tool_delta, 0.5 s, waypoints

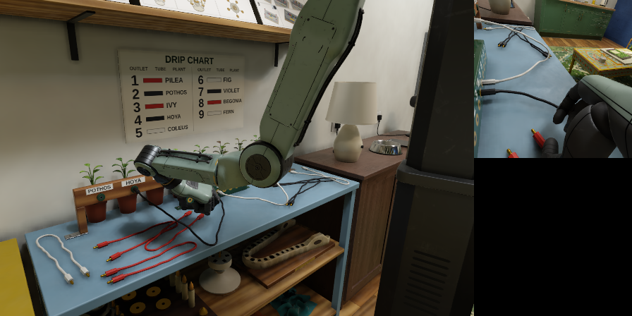R -118 441 899, -2 91 40, 100 1 4, 14, tips 22 33 129, 23 80 131, 8 52 90, -14 48 80. Base. Camera 1263, 0 28 96, 100 -1 0

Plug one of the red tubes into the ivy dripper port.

R498502548507500503500t500500500i500500500m500500500r500500500 B500500500
